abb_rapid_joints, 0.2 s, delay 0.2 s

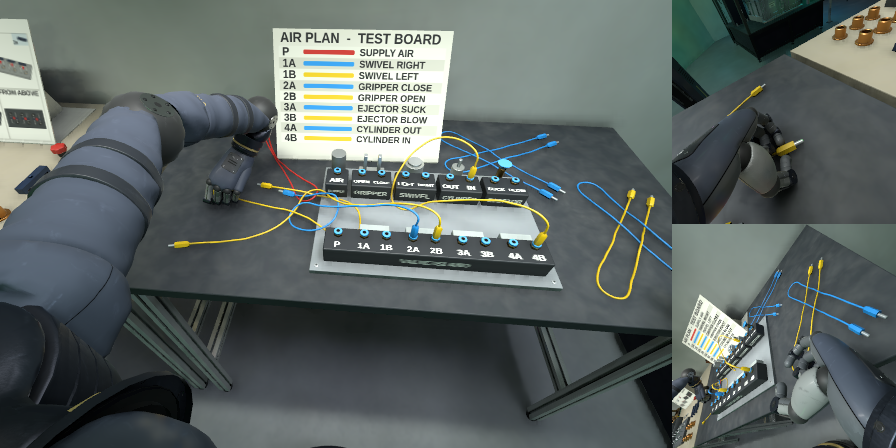R joints 39 55 -30 59 131 -73 18, 581 -364 103, -14 98 -13, 92 8 -39, 13, tips 17 27 107, 18 67 107, 6 43 75, -10 40 66, -21 39 59. L joints 87 37 -130 40 -74 101 10, 507 530 -16, -3 37 -93, 100 9 0, 6, tips 18 -31 106, 18 -62 107, 6 -43 74, -10 -40 66, -21 -39 60. Torso joints 682. Base. Head 26 49. Camera 120 34 528, 59 29 -75, 44 -90 0
T_ROB_R: MoveAbsJ [39.0,55.4,-30.3,58.5,130.5,-73.2,18.2], vmax, fine, tool0;
T_ROB_R: g_MoveTo 12.9;
T_ROB_R: Set_thumb [17.1,27.2,106.8];
T_ROB_R: Set_index [17.6,66.7,107.4];
T_ROB_R: Set_middle [6.4,43.5,74.6];
T_ROB_R: Set_ring [-10.0,40.0,65.6];
T_ROB_R: Set_little [-21.3,39.1,59.3];
T_ROB_L: MoveAbsJ [86.7,37.3,-129.7,39.6,-74.4,101.2,10.1], vmax, fine, tool0;
T_ROB_L: g_MoveTo 6.4;
T_ROB_L: Set_thumb [18.0,-31.3,106.0];
T_ROB_L: Set_index [18.3,-62.0,107.4];
T_ROB_L: Set_middle [6.2,-43.4,73.9];
T_ROB_L: Set_ring [-9.9,-40.0,66.2];
T_ROB_L: Set_little [-21.5,-38.9,59.6];
Set_torso [681.8];
Set_base [0.0,0.0,0.0];
Set_head [25.9,48.8];

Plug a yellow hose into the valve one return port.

T_ROB_R: g_MoveTo 12.8;
T_ROB_R: Set_thumb [17.1,27.0,106.9];
T_ROB_R: Set_middle [6.4,43.5,74.7];
T_ROB_R: Set_ring [-10.0,40.1,65.9];
T_ROB_R: Set_little [-20.6,39.4,60.0];
T_ROB_L: MoveAbsJ [87.2,37.6,-129.7,40.1,-74.5,101.5,10.3], vmax, fine, tool0;
T_ROB_L: g_MoveTo 0.0;
T_ROB_L: Set_thumb [17.0,-34.8,106.0];
T_ROB_L: Set_index [19.2,-55.9,107.5];
T_ROB_L: Set_middle [6.2,-43.5,74.0];
T_ROB_L: Set_ring [-9.9,-40.0,66.4];
T_ROB_L: Set_little [-20.8,-38.7,59.3];
